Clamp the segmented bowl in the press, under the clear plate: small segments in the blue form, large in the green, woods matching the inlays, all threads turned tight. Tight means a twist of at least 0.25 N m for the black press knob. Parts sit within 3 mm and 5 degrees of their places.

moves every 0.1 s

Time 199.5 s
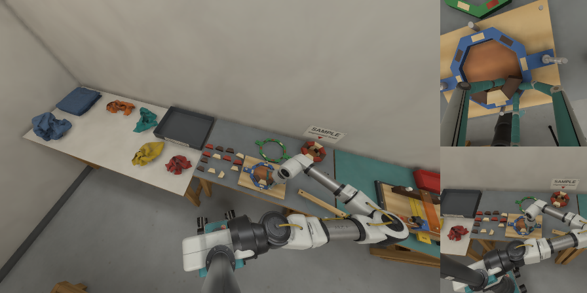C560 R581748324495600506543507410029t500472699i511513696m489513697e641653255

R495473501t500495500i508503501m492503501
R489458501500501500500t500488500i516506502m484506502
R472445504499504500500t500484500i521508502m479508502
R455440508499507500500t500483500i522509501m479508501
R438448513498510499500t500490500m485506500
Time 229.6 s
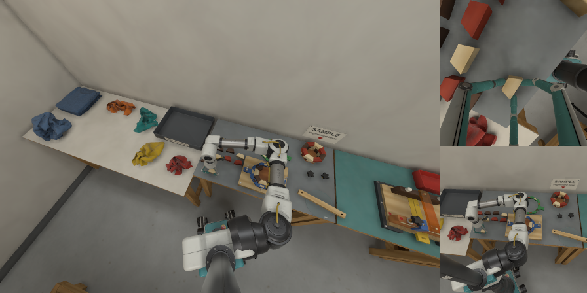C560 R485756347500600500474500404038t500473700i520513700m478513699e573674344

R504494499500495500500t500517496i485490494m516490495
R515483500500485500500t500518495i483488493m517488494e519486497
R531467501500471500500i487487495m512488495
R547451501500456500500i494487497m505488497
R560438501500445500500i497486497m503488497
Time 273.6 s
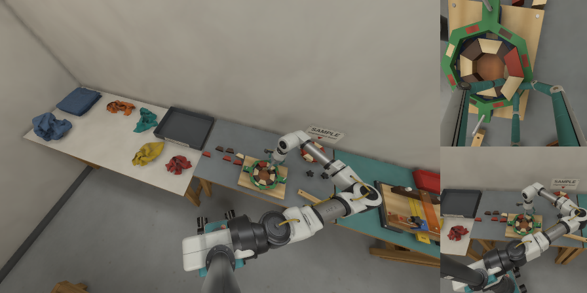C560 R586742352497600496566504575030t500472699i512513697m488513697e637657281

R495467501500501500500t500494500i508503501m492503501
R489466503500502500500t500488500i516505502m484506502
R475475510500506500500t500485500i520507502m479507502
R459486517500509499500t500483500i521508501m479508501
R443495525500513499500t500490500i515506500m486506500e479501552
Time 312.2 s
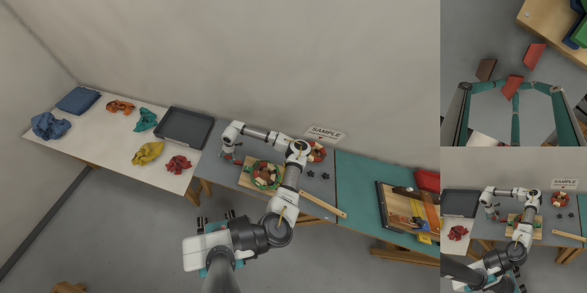C560 R513750372500600500467500405026t500475699i511512697m489512697e593664336

R502444497500497500500i493490497m506490497
R508434495500493500500
R523434488500482500500
R540440481500471500500
R556455473500460500500
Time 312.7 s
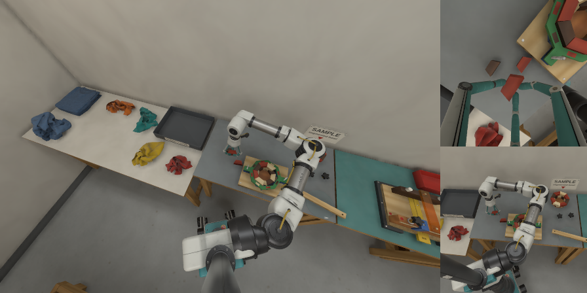C560 R523725368500600500490500400026t500475699i511512697m489512697e601653332

R567471469500452500500
R572485467500448499500
R573493466500446499500i495489497
R573497466500446499500
R573499466499446499500
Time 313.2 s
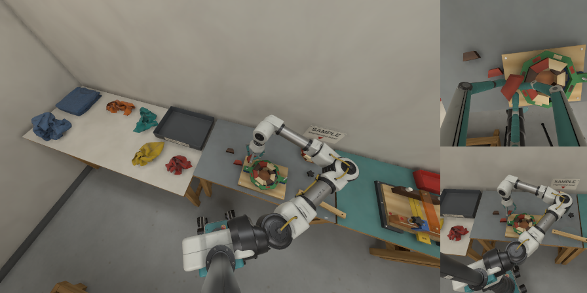C560 R553720355499600501562501422026t500474699i511512697m489512697e624653307

R573499466499445499500
R572500466499445499500
R569502467500447499500i495488497m505489497
R565508470500451499500
R551522476500462500500
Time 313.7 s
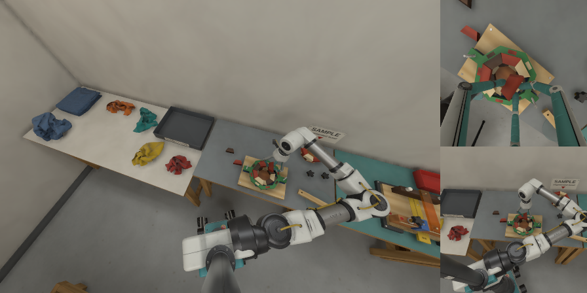C560 R583722342500600501599500487026t500474699i511512697m488512697e638655275

R535536483499473500500
R519538491499485499500
R508530496
R501517498
R499507498501499500500
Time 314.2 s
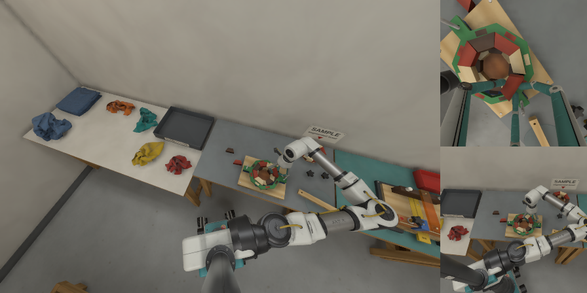C560 R590734338500600499600500505026t500474699i511512697m488512697e640655266

hold
Re500504497
R499498499i496488497m505488497
hold
hold
Ri493491497m507491497
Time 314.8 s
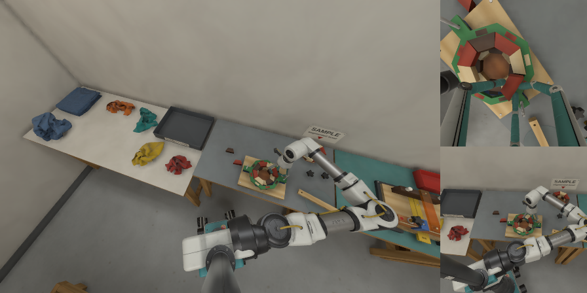C560 R590735338500600500600500506026t500474699i511511697m489511697e640655265

R499500499
R499501499499500502500
R499504498499500503500
R499509498499500504500
R499513497
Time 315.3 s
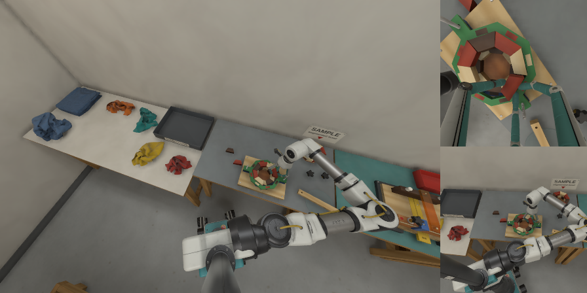C560 R590737338496600499600504506025t500474699i510512697m489512697e640655265

R499515498500500502500
R501512500
R504508502
R506504504
R506501504
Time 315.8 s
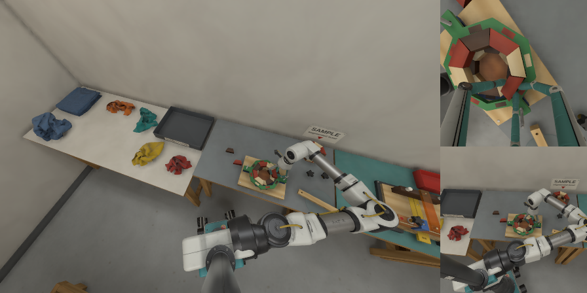C560 R591742339495600499600505506025t500474699i510512697m490512697e640655264

R504500503
R502500502
R500500500
R499500499
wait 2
Rt500508498i497495499m503495499
R500499499t500499500i500500501m500500501
R500498499i501500500m499500500
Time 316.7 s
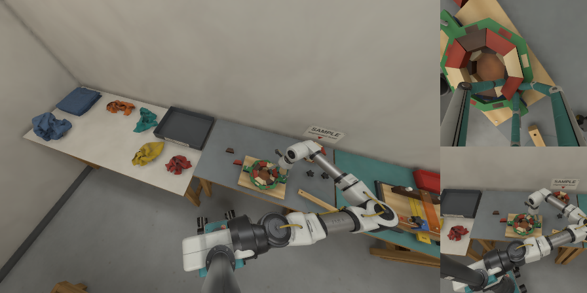C560 R592742340495600499600505506027t500473699i510512697m489513697e640655265

R500497499t500499500i502501500m498501500
R499492499500501500500t500499500i503501500e501503498
R496483501500502500500t500498500i503501500m497501500e501502499
R488466506499508500500t500491500i513504501m488504501e499501508
R477451513499515499500t500487500i519507502m481507502e497498521
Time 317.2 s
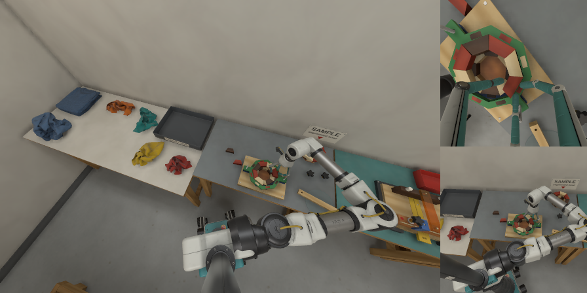C560 R591737341495600499600505502036t500469700i515514697m485514697e640656265

R461448523499526499500t500484500i522508502m478508502
R447455533499536498500t500486500i519508501m481508501
R437470539498544498500t500492500
R432485542498548498500t500498500e472494577
R431494543499549498500e467493574
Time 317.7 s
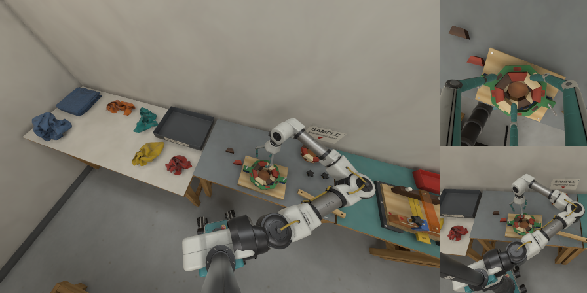C560 R567722356497600499584502446084t500451700i541524699m459524699e633654291

R431498543500550498500m499500500e461492570
R431504543500550499500
R431511543500550499500
R431525542500550499500
R432538542501549498500
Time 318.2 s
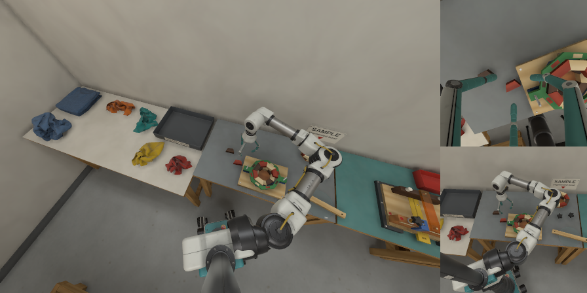C560 R539727376499600499526499403084t500451700i541525699m459524699e613653321

R435550539501546499500
R442555535501541499500
R457552525501531500500
R473544516502520500500e473518515
R487530507502511500500
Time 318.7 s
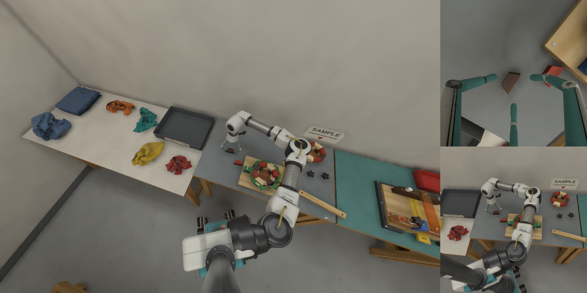C560 R520748388500600499478499403084t500451700i541525699m459524699e592661337

R495516502
hold
hold
hold
hold
R500507498500499500500t500506500i496497500m505497500
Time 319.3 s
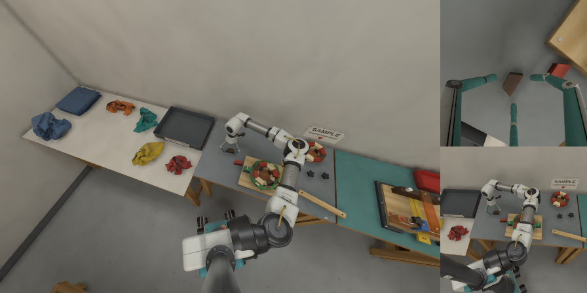C560 R519751389500600500475500403084t500451700i541525699m459524699e591663338

R500515498t500511500i491494500m509494500
R500515498t500512500i490494500m510494500
Rt500512500i490494500m510494500
Rt500512500i490494500m510494500
Rt500512500i490494500m510494500
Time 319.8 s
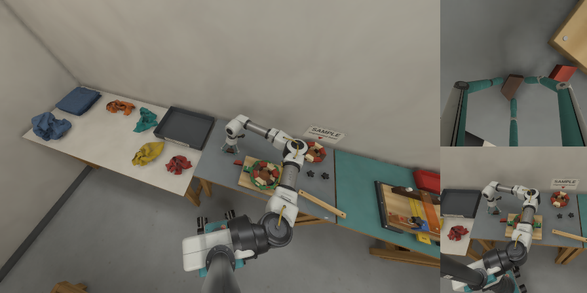C560 R519756388500600500476500403052t500469700i528517699m472516699e590665338

Rt500512500i490494500m510494500
Rt500501500i496498500m504498500
Rt500505498i496496498m504497498
Rt500511496i491492496m509493496
R502495496500499500500t500516495i487490495m513490495
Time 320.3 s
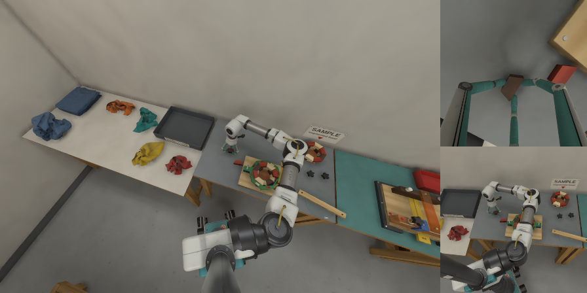C560 R519756388500600500476500403036t500474699i520513698m480513698e590665338

R507489492500496500500i489490496m511489496
R519474481500491500500t500515496i489490496m511490496
R532459469500485500500i492490497
R545443457500479500500i491491496
R553434449500475500500
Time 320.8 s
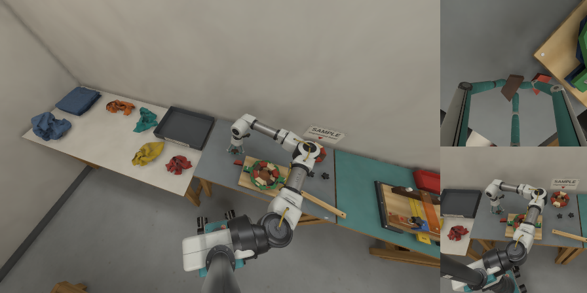C560 R529744379500600500491500400028t500475699i513513697m487513697e603659330

R557431445500473500500i493490497m506490497
R559434444499472499500
R559447443499472499500
R559463443499472499500
R559479443499472499500
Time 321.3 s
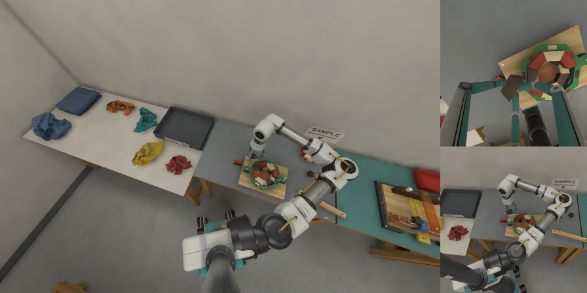C560 R554719357500600501531501405027t500475699i512513697m488513697e626652305

R559491444499472499500
R558500444499472499500
R556508446498473499500
R549523452499476500500
R540536461499480500500
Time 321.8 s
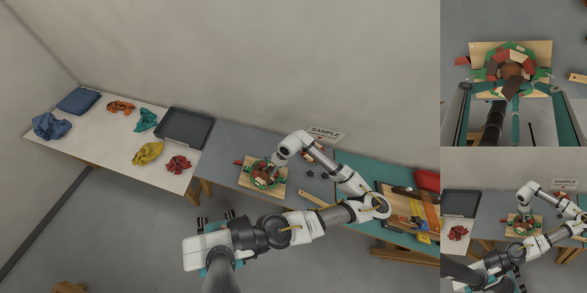C560 R576719336500600501563501423027t500475699i512513697m488513697e639655270

R526542474499487500500
R513538486499493499500
R504526494500497499500
R500514498
hold
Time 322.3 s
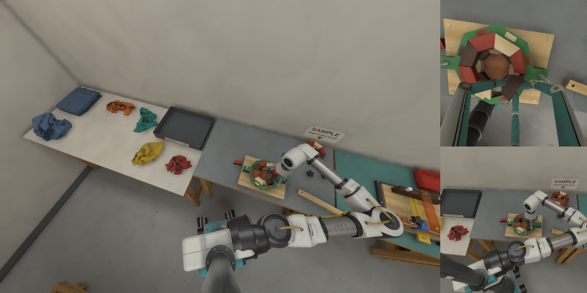C560 R585735327500600500575500433027t500475699i512513697m488513697e640655259

hold
R499499499
Re501508494
Re501508494
hold
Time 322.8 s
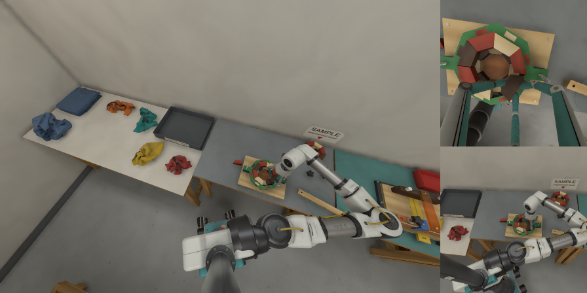C560 R585735327500600500575500433027t500475699i512513697m488513697e640656259

hold
hold
hold
R499500499501500501500
R499502499502500502500
R500507498503500503500
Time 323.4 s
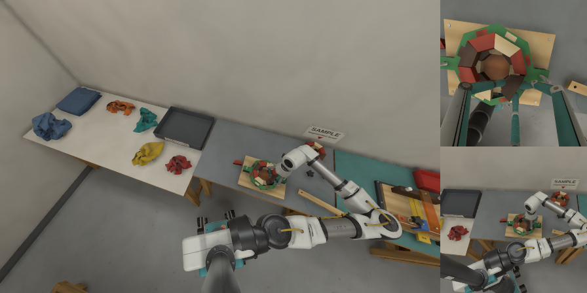C560 R585736327499600501575501433027t500475699i512513697m488513697e641657258

R500511498503500503500
R500514498
R500514499
R502510499
R504506499
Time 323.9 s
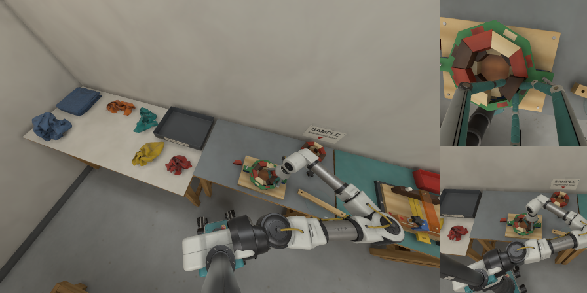C560 R585742327496600503574505433027t500475699i512513697m488513697e641657255

R506502498
R506501498
hold
R501501498
hold
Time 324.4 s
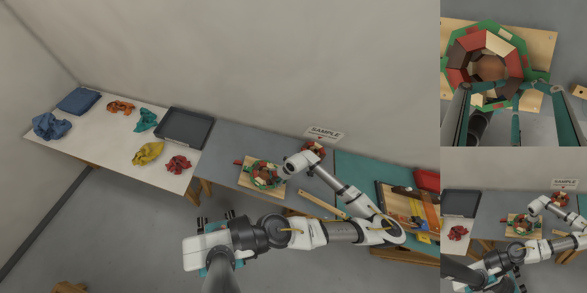C560 R587743327496600503574505433027t500475699i512513697m488513697e641657253

R499500499
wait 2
R499499499t500513497i495492498m505492498
R499498499t500505498i503496500m497496500
Rt500496500i512502502m488501502
R499496499t500494501i515503503m485503503
R499491499t500494501i516504503m485504503
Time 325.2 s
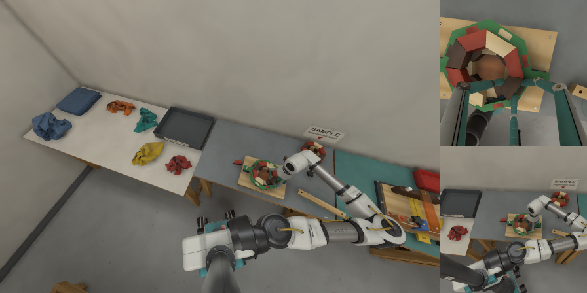C560 R588742327496600503574505433044t500470700i524514699m476514699e641657253

R497484500500501500500i512504502m489504502
R488467506500505500500t500499500i503501500m497502500
R477452513499511499500i499500500m501500500
R460448524498519498500
R446455533498527496500i498499500m502499500
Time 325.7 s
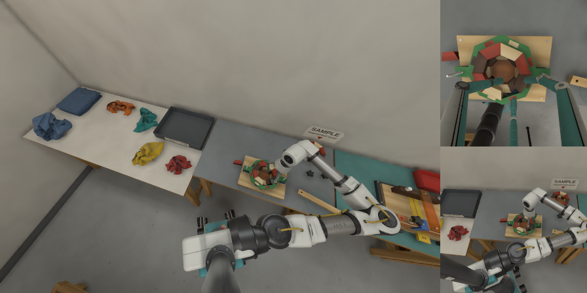C560 R579726333498600503564504423053t500468700i529516700m472516700e640656262

R435470539498532496500
R430485542498534495500
R429494542499535495500
R429498542500536495500
R429499542501536495500
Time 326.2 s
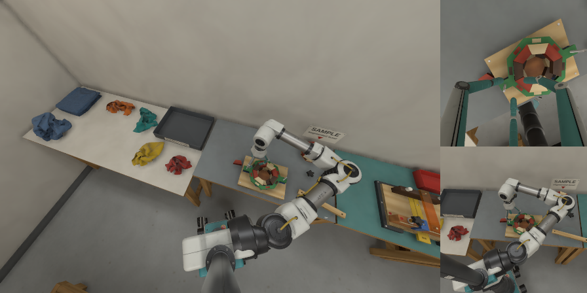C560 R551721350506600499518498402052t500468700i528516700m472516700e626654305

R431500540501535495500e441486572
R439503535502530495500e445486558
R451508528502525496500e453490542
R468521517502516498500
R483534509501509499500
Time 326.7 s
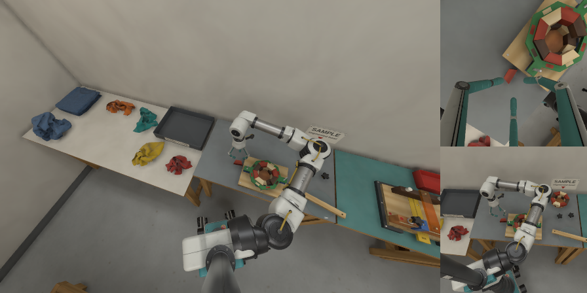C560 R531726363512599497480499402052t500468700i528516700m472516700e604650329

R494548503
R498554500
R499553499
R500547498
R499533498
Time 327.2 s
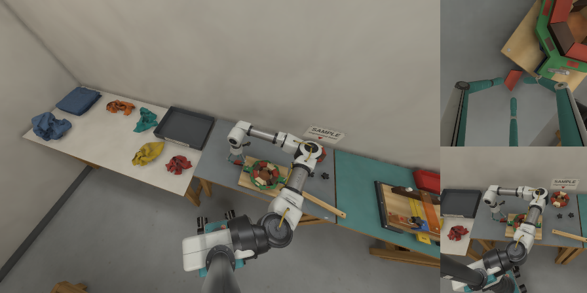C560 R530746364512599496478499402052t500468700i528516700m472516700e601659332

R499519498
R499508499
R499502499501500500500
R499500499
hold
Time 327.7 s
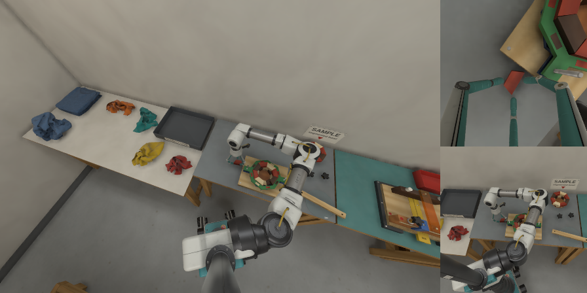C560 R530751364512599497478500402052t500468700i528516700m472516700e601662332

hold
R500507498
R501514497
R501514497
hold
hold
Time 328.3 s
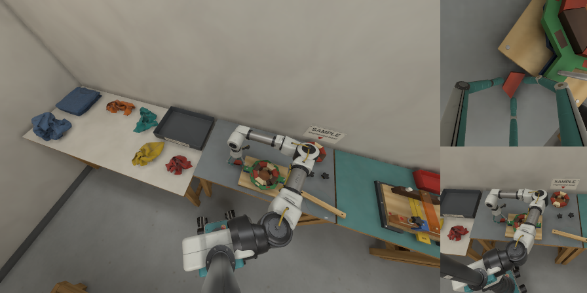C560 R530755364512599497478500402052t500468700i528516700m472516700e601664331

hold
R499499499
hold
Rt500506500i494497500m506497500
Rt500512500i489494500m510494500
Rt500504499i495498499m505497499
Rt500507498i491495497m509494497
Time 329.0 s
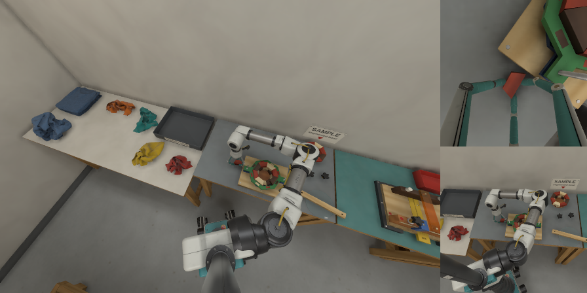C560 R530756364512599497478500402038t500473700i521513700m479513700e601664331

Rt500513495i487491494m513491494
Rt500515496i486489495m514490495
R499497499t500517496i490489497m510490497
R499494499t500515497i490490497m510490497
R499483499t500515496e505489498
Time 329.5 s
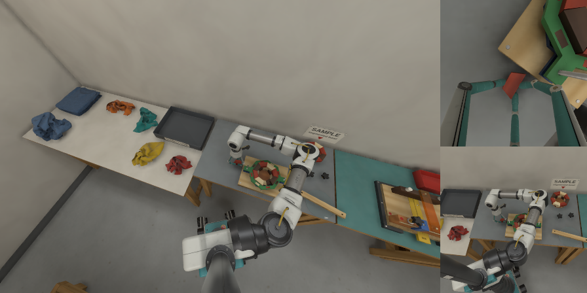C560 R530755364512599497478500402028t500474699i513512698m487512697e601663331

R499467499
R500450499i495490497m505490497
R499437499500500500500
R501432497
R504431494500499500500
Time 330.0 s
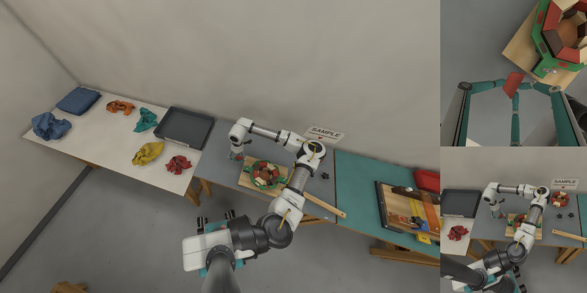C560 R530735364511599498478500402026t500474699i511512697m489512697e603654330

R512440486500498501500i496489497m504489497
R524454474500495502500
R538471461499493503500
R549485450499492503500
R555494444499491504500i497488497
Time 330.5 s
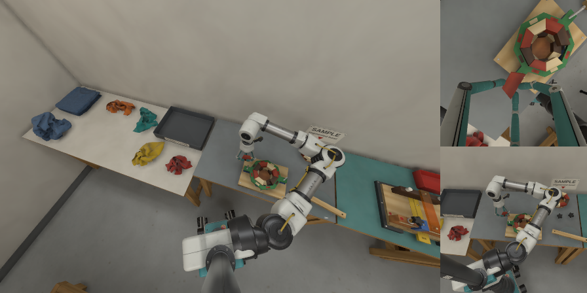C560 R542717352508600499486500401026t500474699i511511697m489511697e617650318

R557498442500490504500
R557501441500490504500m503488497
R556505442500490504500i493492497m506491497
R551516446500491503500
R544531454500493503500
